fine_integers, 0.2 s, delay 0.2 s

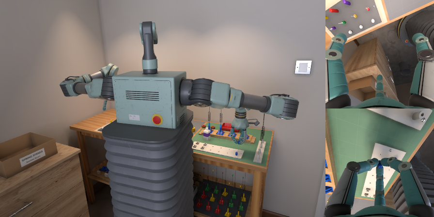R 401 -358 869, 0 0 -100, -94 34 0, 7, tips 0 -11 146, 10 5 145, -10 6 146. L 374 439 1039, 0 0 -100, 0 -100 0, 142, tips 0 82 147, 71 -41 147, -71 -41 147. Base. Camera -825 -401 1446, 88 37 -30, 37 -93 -5
40104,-35792,86892,18037,-25708,78,671,0,-1124,14585,986,519,14533,-1007,593,14592,37374,43878,103864,31405,-1,-36,14210,0,8201,14657,7108,-4108,14652,-7109,-4105,14653,0,0,0

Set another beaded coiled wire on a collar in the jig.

44597,-38900,97003,18021,-25693,-50,0,0,-285,14202,-19,-4,13978,5,-78,13994,37380,43884,103861,31408,-2,-33,14210,0,8202,14656,7108,-4109,14652,-7110,-4105,14652,0,7,-3
